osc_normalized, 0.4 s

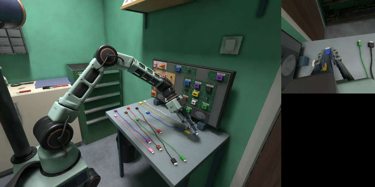R 580 -305 68, 3 -72 -70, -100 -4 0, 22. Base. Camera -14 -516 488, 65 67 -37, 72 -69 2

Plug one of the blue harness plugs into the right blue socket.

[0.141, 0.130, 0.267, 0.000, 0.003, 0.426, 1.00, 0.000, 0.000, 0.000]
